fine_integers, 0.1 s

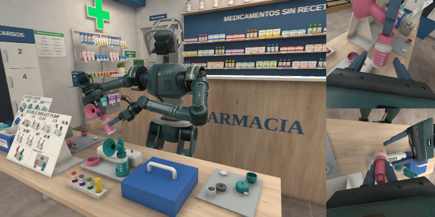R 420 -202 254, -16 39 -91, -16 90 41, 27. L 397 -137 205, 34 -79 -52, -92 -39 0, 75. Base. Camera 1165 629 522, -84 -49 -23, -50 87 -2
42037,-20216,25355,2816,-29402,-6233,2716,39676,-13724,20536,19548,-12968,11079,7529,0,0,0

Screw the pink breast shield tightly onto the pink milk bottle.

42054,-20252,25371,2809,-29402,-6245,95,40068,-15303,19685,19555,-12967,11077,7529,-15,8,-2
